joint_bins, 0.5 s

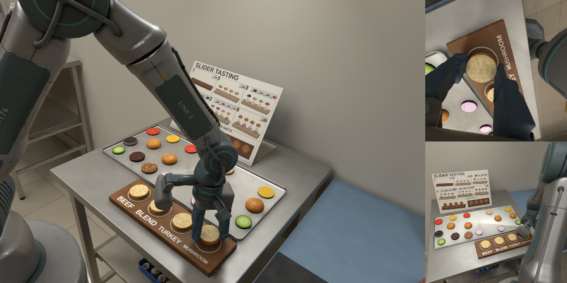R joints 67 27 121 0 39 -86, 196 -392 54, -4 11 -99, -31 94 11, 53. Torso joints 205. Base. Camera -321 -434 648, 85 4 -52, 8 -99 6

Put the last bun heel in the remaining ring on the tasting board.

128 134 130 129 118 128 179 128 128 128 128
